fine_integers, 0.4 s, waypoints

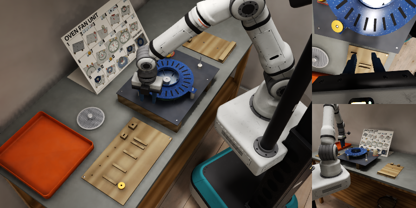R 316 425 149, 0 -1 -100, -71 -70 1, 38. Base. Camera -401 826 1170, 52 -32 -79, -52 -85 0
31576,42508,14895,28928,-12065,52,3775,0,0,0

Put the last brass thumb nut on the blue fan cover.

22989,52302,11758,31029,-4878,-11,3775,-6,4,6
